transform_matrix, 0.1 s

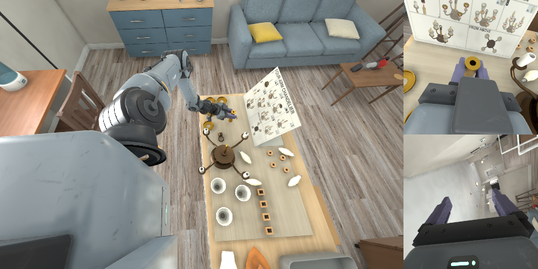R 579 -395 1482, 98 -5 18, 18 24 -95, 94. L 416 586 919, 88 -1 -47, -1 -100 -1, 28. Base. Head 85 63. Camera 165 62 1723, 4 44 -89, 100 -9 0
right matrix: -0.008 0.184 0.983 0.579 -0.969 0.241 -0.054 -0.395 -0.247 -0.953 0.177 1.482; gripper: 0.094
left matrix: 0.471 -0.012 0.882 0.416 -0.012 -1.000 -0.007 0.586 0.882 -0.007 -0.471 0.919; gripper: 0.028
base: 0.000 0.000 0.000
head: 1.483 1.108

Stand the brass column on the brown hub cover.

right matrix: -0.009 0.184 0.983 0.579 -0.969 0.241 -0.054 -0.395 -0.247 -0.953 0.177 1.482
left matrix: 0.473 -0.073 0.878 0.410 -0.037 -0.997 -0.063 0.568 0.880 -0.003 -0.474 0.970; gripper: 0.000
head: 1.481 1.108
